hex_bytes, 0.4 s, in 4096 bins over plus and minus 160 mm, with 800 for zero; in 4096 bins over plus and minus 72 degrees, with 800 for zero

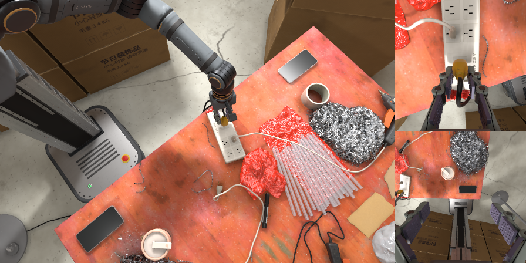R -183 444 -154, 0 100 0, -77 0 -63, 106. L 83 940 314, 9 96 -25, -94 0 -33, 25. Camera 1012, -1 96 27, 100 1 0

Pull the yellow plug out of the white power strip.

7FD7FF8028008008000017F88057EA7FD80B809FF3
